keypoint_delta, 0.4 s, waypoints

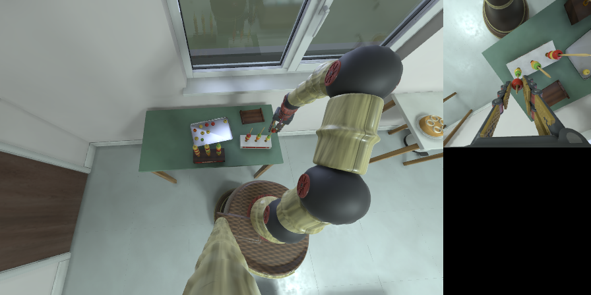R 323 863 451, 0 100 0, -90 0 44, 28. Base. Camera 1083, 0 93 36, 100 0 0

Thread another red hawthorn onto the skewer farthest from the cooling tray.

R496560498496501504504501500 B500500500
